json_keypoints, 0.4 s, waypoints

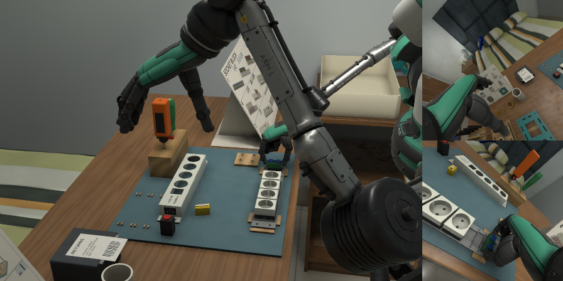R 389 -341 47, 1 0 -100, 100 0 1, 24, tips 15 20 124, 14 73 125, 6 45 63, -10 43 56, -22 42 51. L 496 299 462, 1 -1 -100, -100 0 -1, 96, tips 15 12 123, 21 -106 124, 4 -106 125, -13 -107 122, -28 -104 102. Base. Camera 287 948 775, 20 -87 -45, -98 -20 -3
{"right": {"points": [388.0, -340.7, 167.1, 367.2, -340.7, 46.9, 410.8, -340.7, 47.2], "thumb": [15.1, 20.1, 124.1], "index": [14.0, 72.8, 125.0], "middle": [6.2, 44.8, 62.9], "ring": [-10.1, 42.7, 56.1], "little": [-21.9, 42.0, 51.1]}, "left": {"points": [495.5, 299.6, 582.2, 438.2, 298.9, 461.9, 554.2, 299.0, 462.5], "thumb": [15.1, 12.0, 123.1], "index": [21.1, -105.7, 124.2], "middle": [4.0, -106.2, 125.3], "ring": [-12.5, -106.9, 121.6], "little": [-28.1, -104.4, 102.2]}, "base": [0.0, 0.0, 0.000]}

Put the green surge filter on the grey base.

{"right": {"points": [389.9, -340.4, 158.0, 375.6, -339.9, 38.0, 404.1, -340.0, 38.0], "thumb": [17.0, 45.5, 117.9], "index": [18.0, 47.6, 118.0], "middle": [6.1, 44.8, 63.5], "ring": [-10.5, 42.2, 56.6], "little": [-21.6, 42.0, 51.3]}, "left": {"points": [495.7, 299.6, 582.1, 438.3, 298.9, 461.8, 554.3, 299.0, 462.4]}, "base": [0.0, 0.1, 0.000]}
